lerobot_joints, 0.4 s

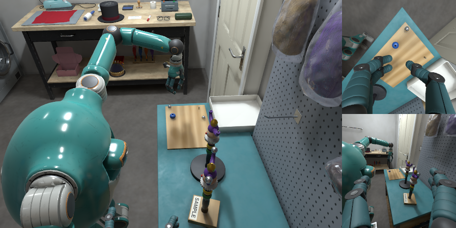R joints 15 46 62 127 -42 89 -120, 266 -306 411, 32 95 -7, 94 -31 13, 126, tips 0 -75 146, 12 74 147, -12 74 147. L joints 99 107 -89 103 -75 81 58, 401 487 200, 0 0 -100, 75 66 0, 28, tips 0 23 145, 12 -22 146, -12 -22 146. Torso joints 455. Base. Camera 323 -564 934, 4 76 -65, 100 -6 -1
{"right_j1.pos": 15.5, "right_j2.pos": 45.7, "right_j3.pos": 61.8, "right_j4.pos": 126.8, "right_j5.pos": -42.4, "right_j6.pos": 89.1, "right_j7.pos": -119.9, "right_grip.pos": 100, "right_thumb_x.pos": 0.0, "right_thumb_y.pos": -74.9, "right_thumb_z.pos": 145.6, "right_index_x.pos": 11.5, "right_index_y.pos": 73.6, "right_index_z.pos": 146.7, "right_middle_x.pos": -11.5, "right_middle_y.pos": 73.6, "right_middle_z.pos": 146.7, "left_j1.pos": 98.7, "left_j2.pos": 106.7, "left_j3.pos": -88.7, "left_j4.pos": 103.1, "left_j5.pos": -74.9, "left_j6.pos": 80.8, "left_j7.pos": 57.5, "left_grip.pos": 23, "left_thumb_x.pos": 0.0, "left_thumb_y.pos": 23.4, "left_thumb_z.pos": 145.4, "left_index_x.pos": 11.5, "left_index_y.pos": -22.4, "left_index_z.pos": 146.4, "left_middle_x.pos": -11.5, "left_middle_y.pos": -22.0, "left_middle_z.pos": 146.2, "t1.pos": 454.7, "forward.pos": 0.0, "left.pos": 0.0, "turn_left.pos": 0.0}

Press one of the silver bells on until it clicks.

{"right_j1.pos": 15.5, "right_j2.pos": 45.8, "right_j3.pos": 61.7, "right_j4.pos": 126.8, "right_j5.pos": -42.4, "right_j6.pos": 89.1, "right_j7.pos": -119.9, "right_grip.pos": 100, "right_thumb_x.pos": 0.0, "right_thumb_y.pos": -74.9, "right_thumb_z.pos": 145.6, "right_index_x.pos": 11.5, "right_index_y.pos": 73.6, "right_index_z.pos": 146.8, "right_middle_x.pos": -11.5, "right_middle_y.pos": 73.6, "right_middle_z.pos": 146.7, "left_j1.pos": 88.2, "left_j2.pos": 108.0, "left_j3.pos": -94.3, "left_j4.pos": 96.7, "left_j5.pos": -74.4, "left_j6.pos": 67.6, "left_j7.pos": 81.1, "left_grip.pos": 23, "left_thumb_x.pos": 0.0, "left_thumb_y.pos": 23.2, "left_thumb_z.pos": 145.6, "left_index_x.pos": 11.5, "left_index_y.pos": -22.7, "left_index_z.pos": 146.5, "left_middle_x.pos": -11.5, "left_middle_y.pos": -22.3, "left_middle_z.pos": 146.3, "t1.pos": 454.7, "forward.pos": 0.2, "left.pos": -0.1, "turn_left.pos": 0.0}
